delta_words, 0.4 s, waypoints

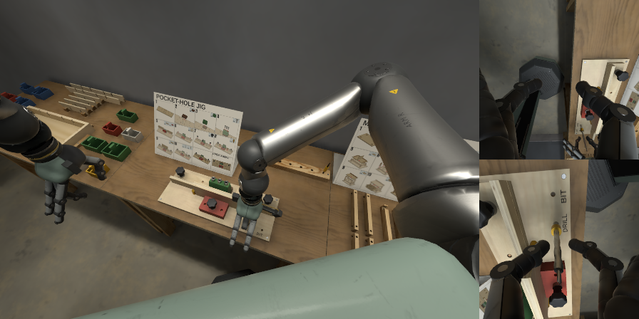R 32 632 224, -2 100 -5, -33 -6 -94, 25, tips 0 -22 144, 23 100 130, 0 20 146, -23 101 131. L -418 457 256, 0 100 1, 42 -1 91, 44, tips 0 32 145, 23 -100 132, 0 -30 146, -23 -103 129. Base. Head -12 53. Camera 733, 0 80 60, 100 0 0

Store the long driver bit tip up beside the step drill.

R up 14 tipaway 1 open 1t500500500i500502499m500500500r500502498 L right 0 tipnear 1 open 1t500500500i500496497m500499500r500500499 B500500500
